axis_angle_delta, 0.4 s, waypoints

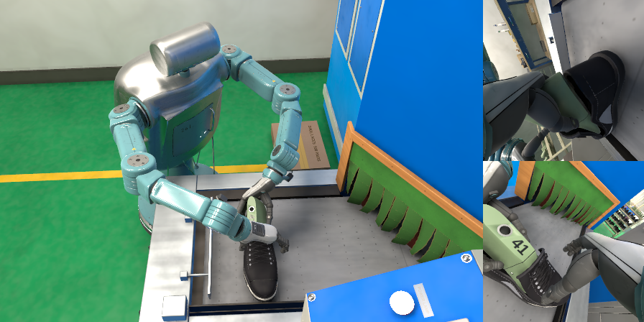R 744 -242 150, -6 6 -100, 72 70 0, 96, tips 15 -10 124, 21 104 125, 4 104 125. L 664 -176 115, 63 -59 -51, 75 64 18, 54, tips 15 -13 124, 21 -83 125, 4 -81 125. Camera 1135 -699 1135, -49 49 -73, 73 69 -3

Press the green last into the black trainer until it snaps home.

right position: 0.0 0.0 -0.1; thumb: 0.0 0.1 0.0; index: 0.0 0.0 0.0; middle: 0.0 0.0 0.0
left position: 1.1 -0.9 -0.4; rotation: 0.69 0.72 -0.02 6.2; gripper: 4.0; thumb: 0.4 -4.7 -1.6; index: -0.1 3.1 -0.7; middle: 0.1 1.7 -0.4
